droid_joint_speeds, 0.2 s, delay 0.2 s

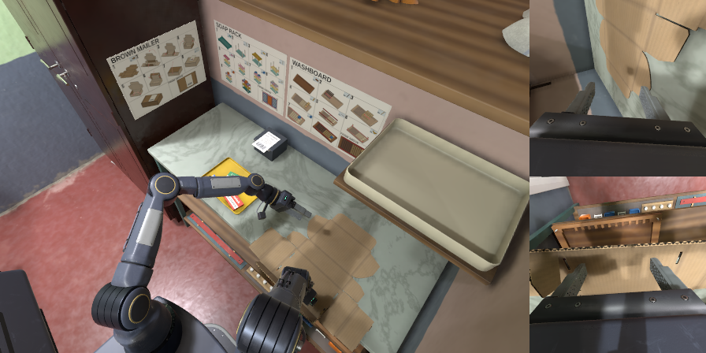R joints -38 44 -27 111 -15 22 32, 469 -92 838, 24 -1 -97, 2 100 -1, 100. L joints 29 70 46 68 3 37 -12, 674 67 887, 34 -83 -44, 5 48 -88, 70. Torso joints 484. Base. Camera 180 -199 1845, 44 41 -80, 69 -73 0

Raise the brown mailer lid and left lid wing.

[0.00, 0.00, 0.00, 0.00, 0.00, 0.00, 0.00, 0.09, -0.01, 0.03, 0.01, -0.06, 0.01, 0.04, -0.02, 0.37, -0.001, 0.000, 0.000, 0.00]
